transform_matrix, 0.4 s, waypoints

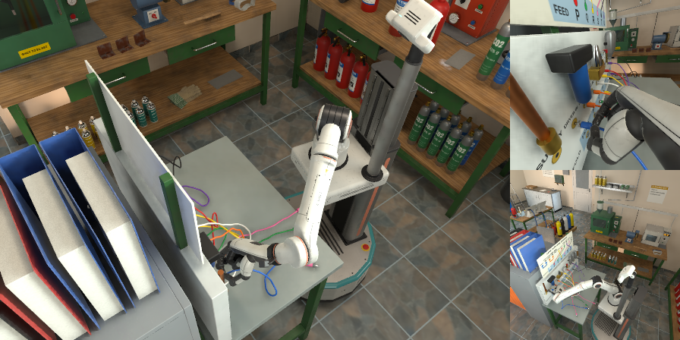R 681 397 192, 63 14 -76, 22 -98 0, 0, tips 25 60 155, 27 79 157, 9 64 89, -14 62 79, -31 59 72. Base. Camera 831 953 1409, -26 -58 -77, -92 39 1
matrix: 0.744 0.222 0.630 0.681 0.169 -0.975 0.144 0.397 0.646 0.000 -0.763 0.192; gripper: 0.000; thumb: 0.025 0.060 0.155; index: 0.027 0.079 0.157; middle: 0.009 0.064 0.089; ring: -0.014 0.062 0.079; little: -0.031 0.059 0.072
base: 0.000 0.000 0.000

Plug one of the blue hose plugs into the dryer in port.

matrix: 0.727 0.222 0.650 0.685 0.169 -0.975 0.144 0.398 0.666 0.005 -0.746 0.192; thumb: 0.028 0.081 0.142; index: 0.030 0.060 0.145; ring: -0.015 0.062 0.079; little: -0.030 0.058 0.073
